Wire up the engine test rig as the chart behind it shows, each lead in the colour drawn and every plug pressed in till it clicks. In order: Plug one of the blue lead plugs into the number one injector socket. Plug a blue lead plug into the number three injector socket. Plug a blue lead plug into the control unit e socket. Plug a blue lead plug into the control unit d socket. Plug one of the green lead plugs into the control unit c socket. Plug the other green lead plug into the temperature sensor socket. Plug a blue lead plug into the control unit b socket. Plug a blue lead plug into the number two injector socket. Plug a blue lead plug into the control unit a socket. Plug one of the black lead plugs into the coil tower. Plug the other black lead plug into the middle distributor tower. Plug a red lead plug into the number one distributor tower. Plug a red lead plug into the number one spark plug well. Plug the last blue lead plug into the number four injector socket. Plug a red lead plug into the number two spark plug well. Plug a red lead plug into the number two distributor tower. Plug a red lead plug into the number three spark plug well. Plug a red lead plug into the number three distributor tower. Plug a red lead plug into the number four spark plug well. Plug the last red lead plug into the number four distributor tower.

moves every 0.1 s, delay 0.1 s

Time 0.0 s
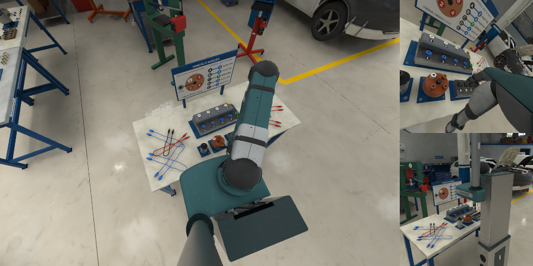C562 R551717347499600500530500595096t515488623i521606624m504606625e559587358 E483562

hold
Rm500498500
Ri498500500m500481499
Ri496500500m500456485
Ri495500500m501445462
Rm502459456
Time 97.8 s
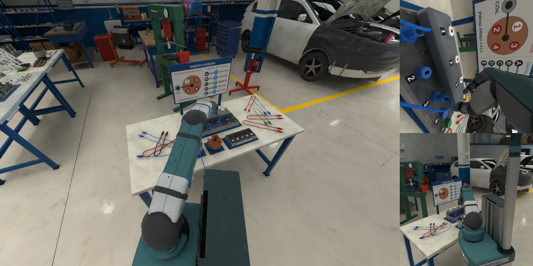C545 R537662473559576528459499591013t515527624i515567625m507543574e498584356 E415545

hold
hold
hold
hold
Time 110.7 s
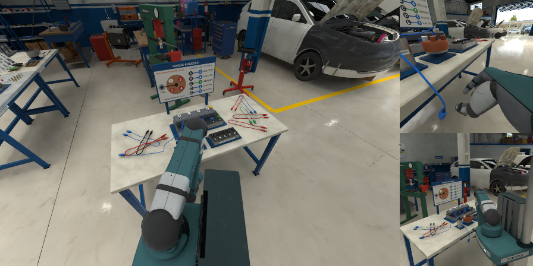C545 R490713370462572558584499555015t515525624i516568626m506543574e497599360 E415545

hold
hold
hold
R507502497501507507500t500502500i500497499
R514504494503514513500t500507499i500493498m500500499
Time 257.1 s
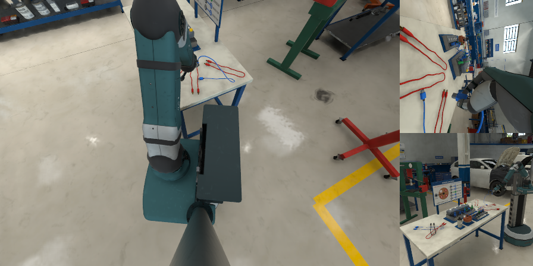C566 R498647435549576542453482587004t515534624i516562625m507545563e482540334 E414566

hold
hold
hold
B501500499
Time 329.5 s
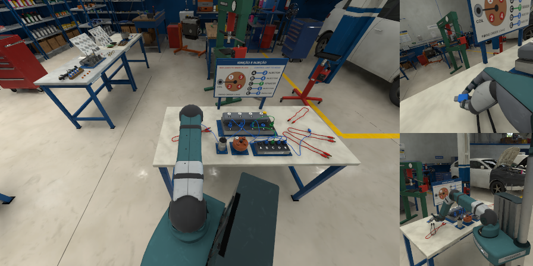C546 R485686477444556561574500567001t508536623i516559625m507545563e494592368 E435546

Rt508518494i502483494
Rt508516495i499485494
Rt508515495i500485494
Rt507515495i502486495
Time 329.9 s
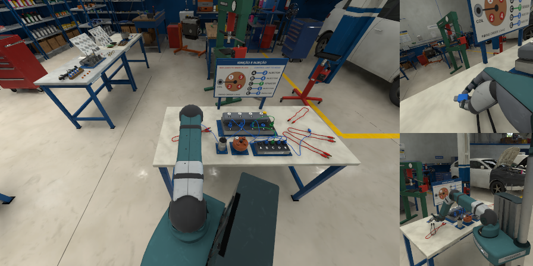C546 R485687477444556561574500567003t510535624i515561625m507545563e494592368 E435546

Rt504515495
Rt503514495i502486495
hold
Rt503514496
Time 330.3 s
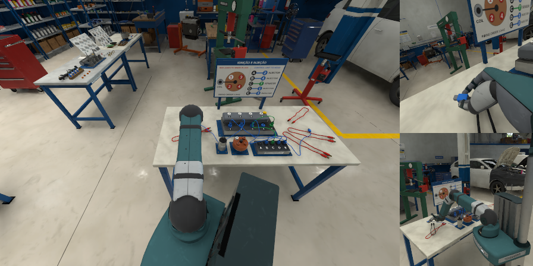C546 R485687477444556561574500567004t512534624i516561625m507545563e494592368 E435546

hold
hold
hold
Rt502514496i501487496
R507496496500500497500
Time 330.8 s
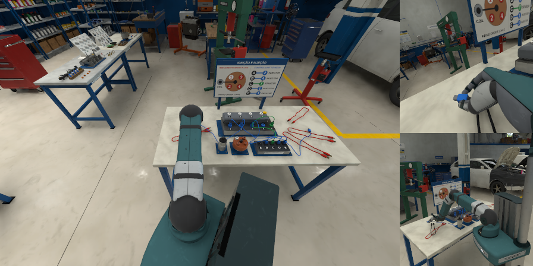C546 R485687477444556561574500567004t511534624i516561625m507545563e494592368 E435546

R525487487499499489500
R542479478497498483500
R549476473496497480500
R549476473495497479500
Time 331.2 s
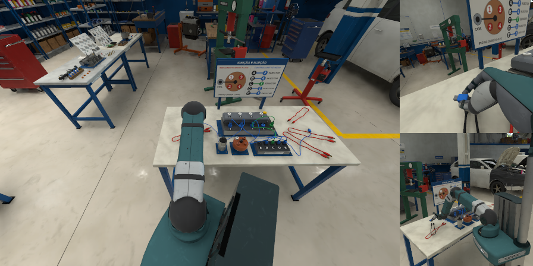C546 R495682472451564560573492568004t510534624i515561625m507545563e498584365 E435546

R549477474495497479500t502513496
R550476474494497480500
R550476473494497480500
R550477474493497481500
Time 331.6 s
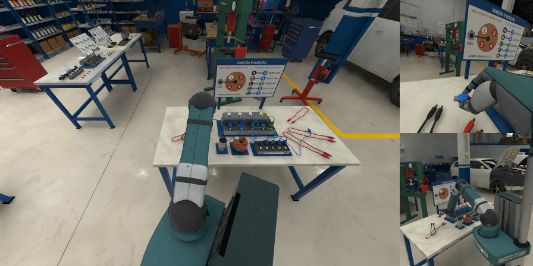C546 R515673461469579553565476572004t510534624i515561625m507545563e506570358 E435546

R550477474492497481500
R550477474492497481500
R550477474492496481500
R550478475491496482500
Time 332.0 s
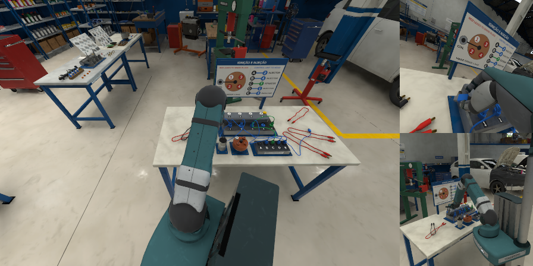C546 R538663449493590543552467579004t509534624i515561625m507545563e514558346 E435546

R552480476490496482500
R554484480489496482500
R557490487488494481500t502512496i503486495
R560496494487493481500
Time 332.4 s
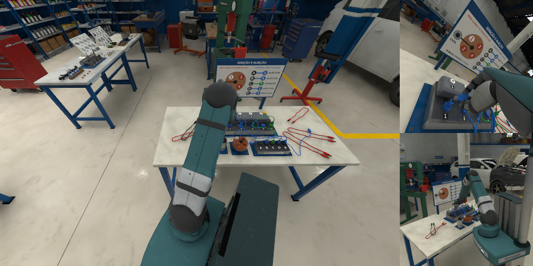C546 R557656440512594532540466585004t509534624i515561625m507545563e518554341 E435546

R561500498487492481500
R560502495487492481500
R557505486487492483500
R552507475488494485500
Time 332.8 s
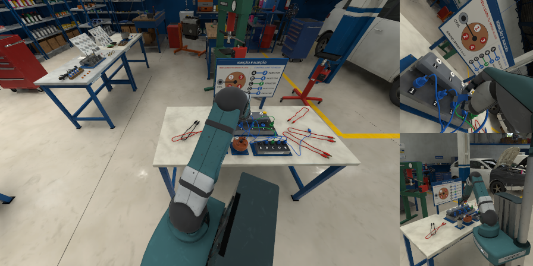C546 R585656437537592515520476595004t508534624i517560625m507545563e528559341 E435546

R545508463489496487500
R537512455491498490500
R529521454493500492500
R522531461494501495500
